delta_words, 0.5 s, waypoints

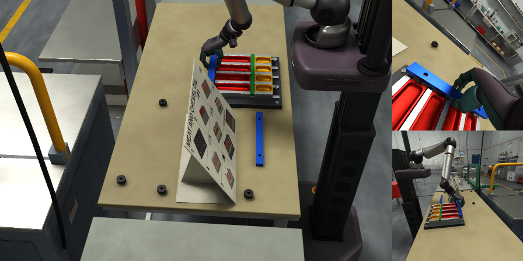R 28 1124 1530, 0 100 2, -99 0 10, 19, tips 15 27 124, 24 61 125, 6 61 125, -10 43 56, -22 42 50. Base. Camera 2058, -2 70 72, 100 3 0

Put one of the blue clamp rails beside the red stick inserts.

R left 1 down 12 away 1 close 15t503523492i498490497m499488495r500500500l500500500 B500500500
